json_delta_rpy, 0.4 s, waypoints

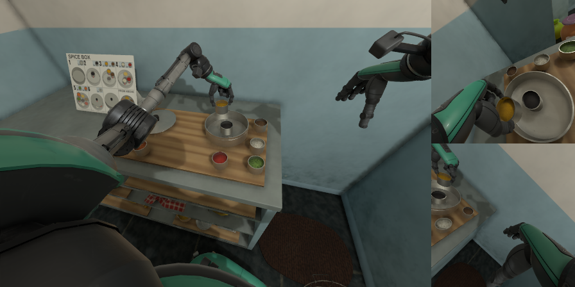R 581 -80 255, 0 0 -100, 91 42 0, 96, tips 15 -12 123, 21 106 124, 4 106 125, -13 107 122, -28 104 102. L 626 331 132, -1 0 -100, -57 82 1, 35, tips 15 -12 124, 15 -79 125, 6 -45 63, -10 -43 56, -22 -42 51. Base. Camera 114 42 505, 57 38 -73, 50 -86 -5

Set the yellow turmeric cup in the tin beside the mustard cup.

{"right": {"position": {"x": 0.3, "y": -0.1, "z": 0.2}}, "left": {"position": {"x": 16.3, "y": -16.0, "z": -10.0}, "rotation": {"roll": 0.3, "pitch": -0.4, "yaw": -1.5}, "grip": 0.22, "thumb": {"thumb_x": 0.5, "thumb_y": -9.2, "thumb_z": -0.7}, "index": {"index_x": 0.7, "index_y": 8.5, "index_z": -0.8}, "middle": {"middle_x": 0.0, "middle_y": 0.2, "middle_z": 0.2}, "ring": {"ring_x": -0.1, "ring_y": -0.3, "ring_z": -0.2}, "little": {"little_x": 0.4, "little_y": 0.0, "little_z": 0.0}}, "base": {"forward": -0.1, "left": -0.1, "turn_left": 0.0}}
